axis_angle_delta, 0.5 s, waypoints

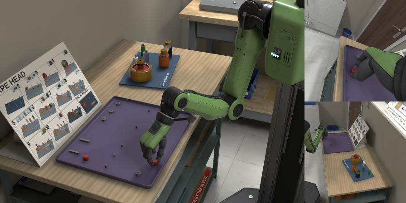R 542 -131 21, 0 0 -100, 100 8 0, 5, tips 15 33 124, 16 60 125, 6 44 68, -10 40 59. Base. Camera 1143 717 918, -48 -69 -54, -81 58 -2

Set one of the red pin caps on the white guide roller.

position: 0.0 -0.3 3.7; rotation: 0.83 -0.05 0.56 0.1; gripper: 0.0; thumb: 0.2 1.1 -0.3; index: 0.1 -1.0 -0.4; middle: 0.0 0.1 -0.4; ring: 0.0 0.2 -0.3
base: 0.0 0.0 0.0
